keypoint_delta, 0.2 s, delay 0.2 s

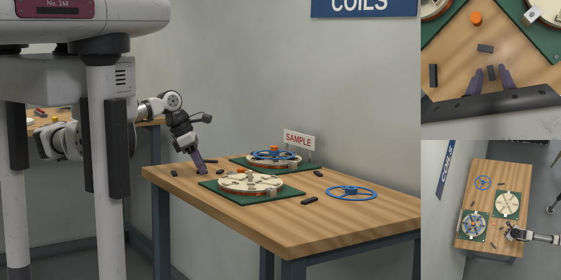R -24 425 1677, 44 90 -1, 0 -1 -100, 36. Base. Camera 441, 0 20 98, 100 0 0

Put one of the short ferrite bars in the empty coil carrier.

R500500500500500464501501536 B500500500
